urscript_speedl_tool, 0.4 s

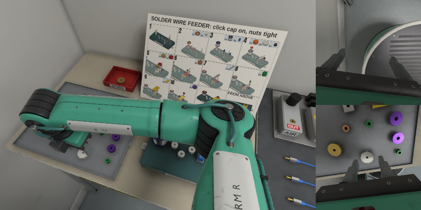R -253 528 232, 0 100 1, 95 0 -32, 49. L -439 1002 20, 4 99 15, 91 2 -41, 110. Camera 1434, -3 80 60, 100 3 0

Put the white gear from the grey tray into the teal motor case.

speedl(in_tool([-0.002, -0.003, 0.004, 0.00, 0.00, 0.00]), a=5) # right
rq_move(142) # right
speedl(in_tool([0.000, 0.000, 0.000, 0.00, 0.00, 0.00]), a=5) # left
rq_move(0) # left
